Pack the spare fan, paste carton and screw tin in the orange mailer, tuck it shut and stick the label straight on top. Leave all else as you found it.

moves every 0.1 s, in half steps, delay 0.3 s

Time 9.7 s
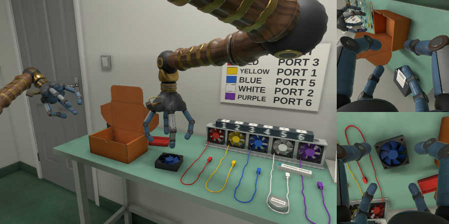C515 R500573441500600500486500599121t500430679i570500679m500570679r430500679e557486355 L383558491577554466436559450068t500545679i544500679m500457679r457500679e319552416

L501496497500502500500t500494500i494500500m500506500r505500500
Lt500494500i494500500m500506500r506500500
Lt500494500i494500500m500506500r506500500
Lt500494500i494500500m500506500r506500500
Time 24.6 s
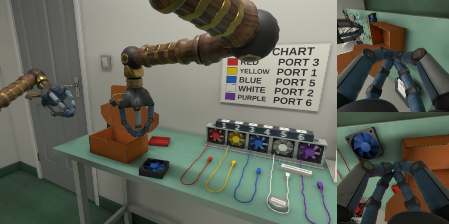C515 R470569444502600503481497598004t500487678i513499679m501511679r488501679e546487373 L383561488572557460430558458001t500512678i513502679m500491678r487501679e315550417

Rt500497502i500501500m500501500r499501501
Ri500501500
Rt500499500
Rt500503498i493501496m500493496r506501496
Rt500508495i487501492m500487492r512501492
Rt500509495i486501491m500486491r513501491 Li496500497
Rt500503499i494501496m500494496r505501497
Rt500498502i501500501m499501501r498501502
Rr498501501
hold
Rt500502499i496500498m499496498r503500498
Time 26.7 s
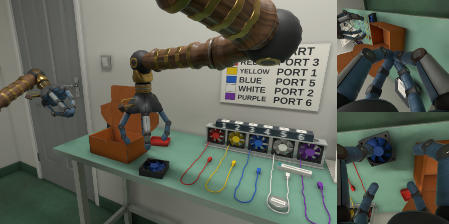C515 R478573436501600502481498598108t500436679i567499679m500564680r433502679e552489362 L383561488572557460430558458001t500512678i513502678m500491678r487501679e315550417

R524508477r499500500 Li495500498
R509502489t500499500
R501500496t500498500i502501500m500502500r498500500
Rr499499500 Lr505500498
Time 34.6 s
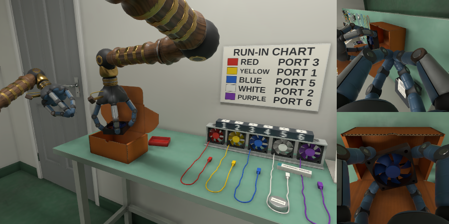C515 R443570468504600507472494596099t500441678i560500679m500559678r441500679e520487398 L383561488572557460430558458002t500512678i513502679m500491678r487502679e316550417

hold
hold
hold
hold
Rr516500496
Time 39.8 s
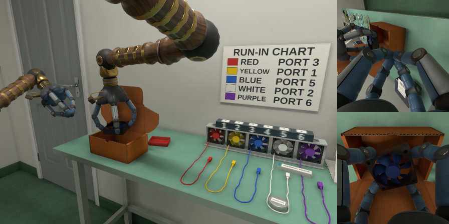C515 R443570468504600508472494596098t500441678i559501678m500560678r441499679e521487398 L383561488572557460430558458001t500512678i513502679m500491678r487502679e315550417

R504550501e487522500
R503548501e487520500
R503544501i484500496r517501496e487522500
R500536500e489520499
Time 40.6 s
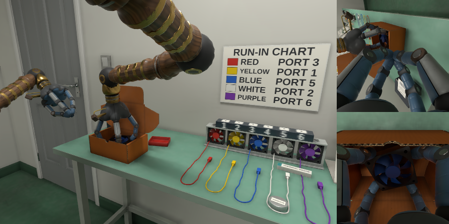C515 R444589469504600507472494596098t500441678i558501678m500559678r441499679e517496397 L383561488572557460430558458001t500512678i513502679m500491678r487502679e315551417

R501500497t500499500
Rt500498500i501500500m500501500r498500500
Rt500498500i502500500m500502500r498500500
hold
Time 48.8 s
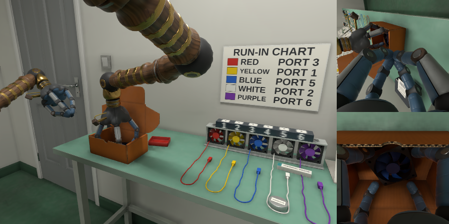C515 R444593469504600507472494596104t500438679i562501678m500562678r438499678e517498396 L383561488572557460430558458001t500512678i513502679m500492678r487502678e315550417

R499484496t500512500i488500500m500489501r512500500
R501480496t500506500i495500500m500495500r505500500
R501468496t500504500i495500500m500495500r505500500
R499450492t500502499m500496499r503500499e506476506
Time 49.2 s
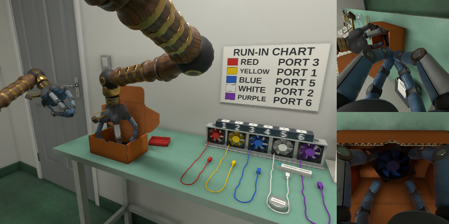C515 R444590469504600508472494596086t500448679i554500679m500554679r446500679e517497396 L383561488572557460430558458001t500512678i513502679m500492678r487502678e315550417

R504432475500508500500t500507498i491500498m500490498r509500498e521468499
R514422455501516502500t500504500i497500500m500496500r504500500e537470485
R529434431501524502500t500503501i496500501m500497501r507500501
R542454412501532502500t500502501i497500501m500497501r502500501
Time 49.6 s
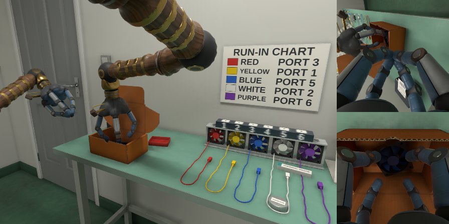C515 R443583468504600508472494596075t500453679i548500679m500548679r452500679e519494397 L383561488572557460430558458001t500512678i513502679m500492678r487502678e315550417

R556468411501536502500t500504500i496500500m500496500r504500500e567506437
R571474423501538502500t500501499i498500499m500498499e567504430
R588482442499534503500t500506498i491500497m500492497r510500497e566504422
R600492459499530503500t500499500i500500501m499500500r500500501e563502419
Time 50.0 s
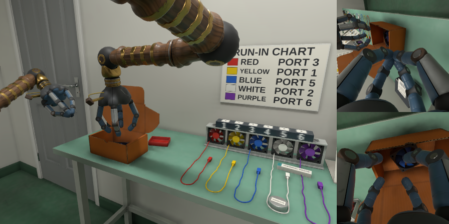C515 R449569455504600509490492599065t500458679i543500679m500543679r458500679e531490389 L383561488572557460430558458001t500512678i513502679m500492678r487502678e315550417

R608496469499528503500t500503500i495500499m500495499r504500499e557500419
R610498475501526502500t500499501i502500501m500502501r498500501e551500419
R609498478500526500500t500501500i497500499m500498500r504500499e545500421
R608498476500526500500t500505498i491500497m500492498r509500497e540494425
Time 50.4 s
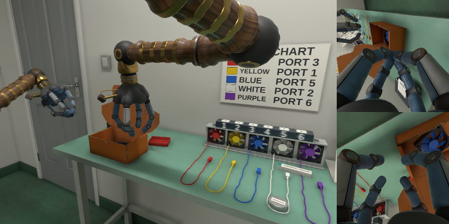C515 R470565441504600509518490598056t500462678i538500678m500538678r463500678e546491371 L383561488572557460430558458001t500512678i513502679m500492678r487502678e315550417

R609498478501526502500t500499501i501500501m500501501r498500501
R609498478501524502500
R609496478501524502500e525496430
R607496478500526500500t500499500e522492435
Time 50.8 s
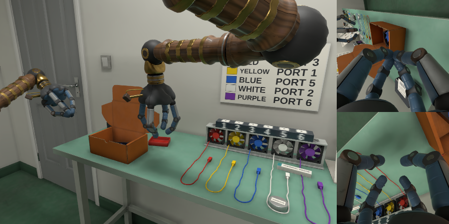C515 R494564437505600509537490592048t500465677i532500676m500533677r469500677e557490353 L383561488572557460430558458001t500512678i513502679m500492678r487502678e315550417

R607496478502526499500e517494439
R607498478503526501500e513496440
R609498478501526502500e511496446
R607498478500524500500e509496452
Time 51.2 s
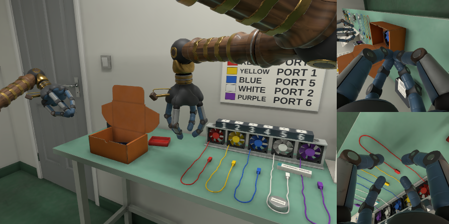C515 R518564432504600508554491584056t500462679i538500679m500538679r462500679e563490336 L383561488572557460430558458001t500512678i513502679m500492678r487502678e315550417

R607496478502524499500e507496458
R607496480503526501500e505496460
R607498480503526501500e504496469
R606502483502524499500e502498480
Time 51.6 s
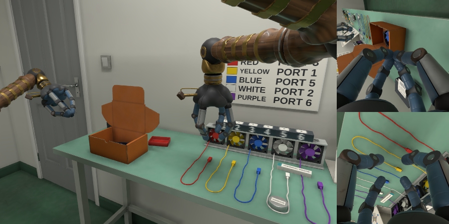C515 R539564428504600508568491573056t500462679i538500679m500538679r462500679e566489323 L383561488572557460430558458001t500512678i513502679m500492678r487502678e315550417

R607504491502524499500e500502494
R606510495502524499500e499502504
R606516500502522499500e499502515
R606518506502520499500e497506528
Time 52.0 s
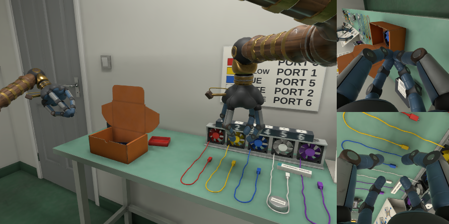C515 R566564424505600509582491557057t500462679i538500679m500538679r462500679e566488315 L383561488572557460430558458001t500512678i513502679m500492678r487502678e315550417

R603522511502520499500e496504537
R602526514502520499500e495502546
R603524516502520499500e492504556
R596524516501520497500e488506563
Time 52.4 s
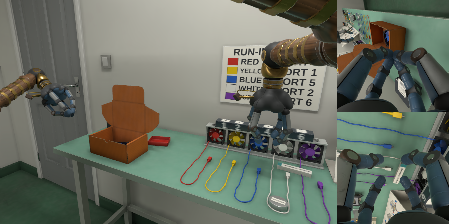C515 R590568425504600508590492542057t500462679i538500679m500538679r462500679e566488317 L383561488572557460430558458001t500512678i513502679m500492678r487502678e315550417

R560514509501512497500e490504544
R518504502e496502518
R497498499e499498504
hold
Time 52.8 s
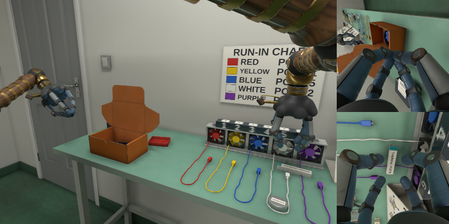C515 R610574428504600508595494530057t500462679i538500679m500538679r462500679e565489328 L383561488572557460430558458001t500512678i513502679m500492678r487502678e315550417

R498496501501500497500
hold
Lr505501498
hold
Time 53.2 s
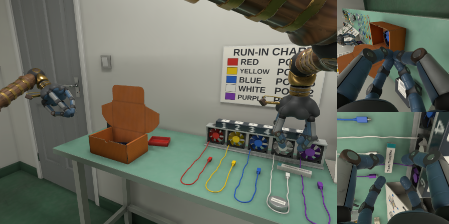C515 R613574428505600508596492528057t500462679i538500679m500538679r462500679e565489329 L383561488572557460430558458001t500512678i513502679m500492678r487502678e315550417

Lm501504498
hold
hold
hold
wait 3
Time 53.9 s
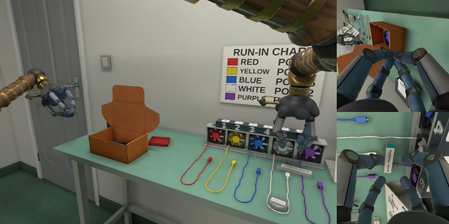C515 R613574429506599509596492528057t500462679i538500679m500538679r462500679e565489329 L383561488572557460430558458001t500512678i513502679m500492678r487502679e315550417

hold
hold
Lm500504498
hold
hold
hold
hold
hold
Lr504500498
Lt500498499
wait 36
R499530498499500503500
R499560496499500504500
R497572499499500504500
R499566498499500503500
R499558496e484522529
R497548497
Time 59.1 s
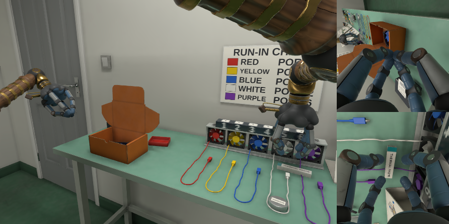C515 R613583428503600508596495528057t500462679i538500679m500538679r462500679e563492331 L383561488572557460430558458001t500512678i513502679m500492678r487502679e315550417

R499534498
R497524499
R497512499
hold
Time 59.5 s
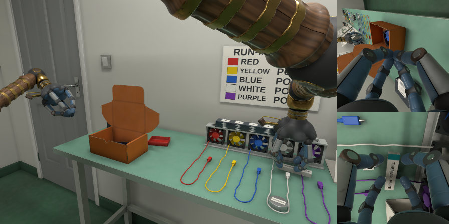C515 R613596428502600507596496528057t500462679i538500679m500538679r462500679e560498336 L383561488572557460430558458001t500512678i513502679m500492678r487502679e315550417

hold
Rt500502500i497500500m500498500r503500500
Rt500505500i495500500m500496500r505500500
Rm500496500r505500500
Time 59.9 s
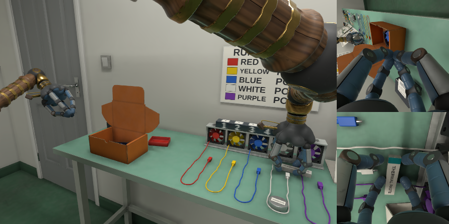C515 R613598428502600507596496528057t500462679i538500679m500538679r462500679e559500337 L383561488572557460430558458001t500512678i513502679m500492678r487502679e315550417

Rt500505500i495500500m500495500r505500500
Rt500504500i495500500m500495500r505500500
Rt500504500i495500500m500495500r506500500
Rt500505500i494500500m500495500r506500500
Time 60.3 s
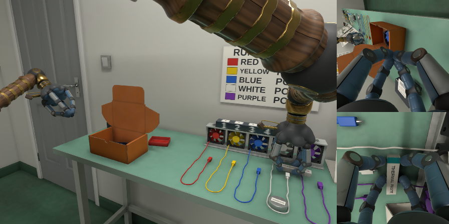C515 R613598428502600508596495528048t500466679i534500679m500534679r467500679e559500337 L383561488572557460430558458001t500512678i513502679m500492678r487502679e315550417

Rt500501500i497500499m500498499r503500499
Rt500503498i493500496m500494497r507500496
Rt500506496i489499494m500489495r511500494
Rt500508496i488499494m499489495r512501494
Ri490499495
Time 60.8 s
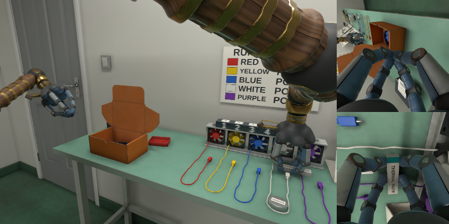C515 R613598428503600507596495528041t500470679i530500680m500531680r470500680e559500337 L383561488572557460430558458001t500512678i513502679m500492678r487502679e315550417

Ri490498496r510502495
hold
hold
hold
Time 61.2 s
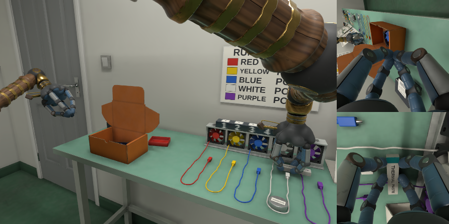C515 R613598428502600508596496528038t500471678i528501678m501528678r472499678e559500337 L383561488572557460430558458001t500512678i513502679m500492678r487502679e315550417

hold
R497496499
hold
hold
Ri490497496m497491496r510503496
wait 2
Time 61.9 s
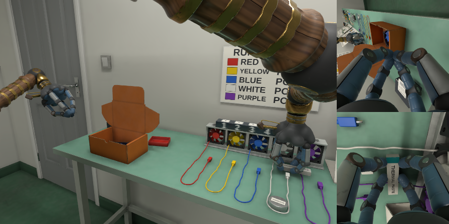C515 R613598428502600508596495528038t500471678i528501678m501528678r472499678e559500337 L383561488572557460430558458001t500512678i513502679m500492678r487502679e315550417

hold
R497464497i491496496
R497432497
R499418496e518462490
R493422498e516462492
R473430501501494502500e515470488
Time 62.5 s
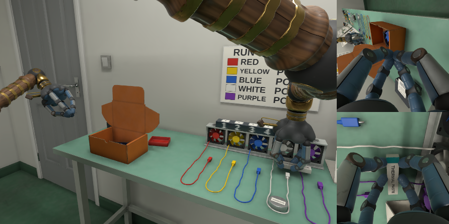C515 R613593428503600508596495528038t500471678i528501678m501528678r472499678e560499335 L383561488572557460430558458001t500512678i513502679m500492678r487502679e315550417

R448444503499488503500
R419464504498482501500
R399482507498478501500e502502482
R389492508498476501500i490495496m496491496e501504489
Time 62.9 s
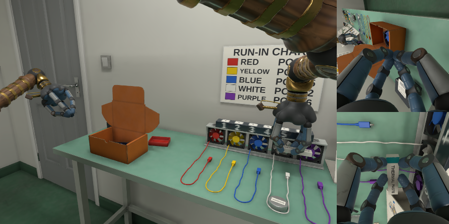C515 R609578428502600508595495531038t500471678i528501678m501528678r472499678e564491330 L383561488572557460430558458001t500512678i513502679m500492678r487502679e315550417

R388492507498476501500e499506496
R388494507498476501500e497506503
R388494507497476503500e497506510
R389492509497476503500e496506514
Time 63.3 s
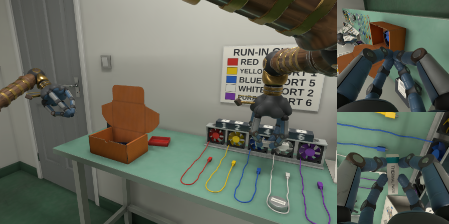C515 R587574430502600507589495546038t500471678i528500678m500528678r472499678e565491324 L383561488572557460430558458001t500512678i513502679m500492678r487502679e315550417

R389492509498476501500e496504520
R389492509498476501500e494504525
R388492507499474503500e493504530
R390492506499476503500e493504534
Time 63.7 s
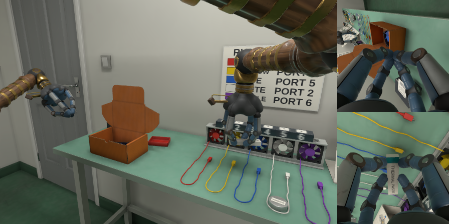C515 R566572432501600506580495560038t500471678i528500678m500528678r472499678e565492323 L383561488572557460430558458001t500512678i513502679m500492678r487502679e315550417

R390492506498476501500r510504496e491504541
R391492508498476501500e489504548
R391492508498476501500e487504553
R391492508498476501500i491494496e485502556
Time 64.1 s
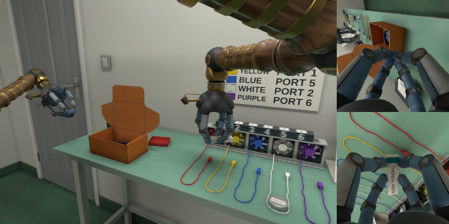C515 R539570434500600506566496575038t500471678i528500678m500528678r472499678e564492328 L383561488572557460430558458001t500512678i513502679m500492678r487502679e315550417

R391492508498476501500e482502559
R390492506498476501500e479504562
R390492506499476503500e474504566
R393492507499476503500e469504570
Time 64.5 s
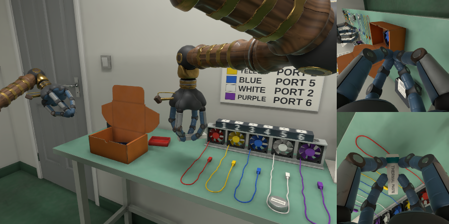C515 R514569436500600504551496586038t500471678i528500678m500528678r472499679e561492338 L383561488572557460430558458001t500512678i513502679m500492678r487502679e315550417

R393492509498476501500e466504573
R393494515498476501500e460502579
R393496522498474501500e453500584
R397500533498472501500e445500586
